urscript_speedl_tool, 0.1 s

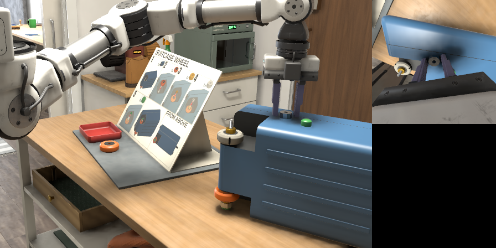R 227 284 944, 0 100 -1, 100 0 -9, 35. Camera 519, 1 32 95, 100 -2 0

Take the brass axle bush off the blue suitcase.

speedl(in_tool([-0.016, -0.067, -0.049, 0.00, 0.00, 0.00]), a=5)
rq_move(176)
